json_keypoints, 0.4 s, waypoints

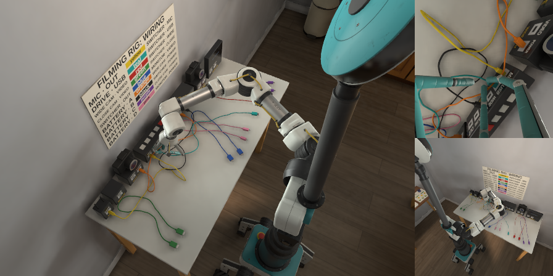R 679 -62 59, 30 1 -95, 95 0 30, 24, tips 0 -29 167, 11 7 200, -11 7 199. Base. Camera 146 500 1367, 25 -47 -85, -88 -47 0
{"arm": {"points": [643.7, -62.8, 173.8, 658.5, -61.6, 52.8, 700.4, -61.6, 65.8], "thumb": [0.0, -28.7, 167.3], "index": [11.2, 6.6, 199.7], "middle": [-11.4, 6.9, 199.5]}, "base": [0.0, 0.0, 0.000]}

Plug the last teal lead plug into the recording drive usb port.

{"arm": {"points": [598.2, -97.2, 201.9, 612.1, -102.7, 80.8, 651.9, -117.3, 94.2], "thumb": [0.0, -28.7, 167.2], "index": [11.8, 6.9, 199.8], "middle": [-12.0, 7.2, 200.1]}, "base": [0.0, 0.1, 0.000]}
